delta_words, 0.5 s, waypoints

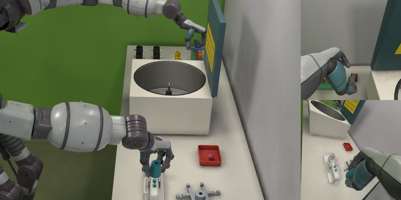R 43 1019 1197, 0 100 1, 73 0 68, 30, tips 21 29 153, 30 78 154, 6 80 155. L 276 997 2100, 13 89 -43, -96 -1 -29, 21, tips 25 -29 133, 25 -87 135, 9 -54 93. Base. Camera 1215, 1 53 85, 100 -3 0

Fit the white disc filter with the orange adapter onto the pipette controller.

R down 1 tipaway 0 close 15t499512497i499498500m501491497 L right 69 down 129 away 35 cw 4 open 1t500500500i500501500m500500500 B500500500
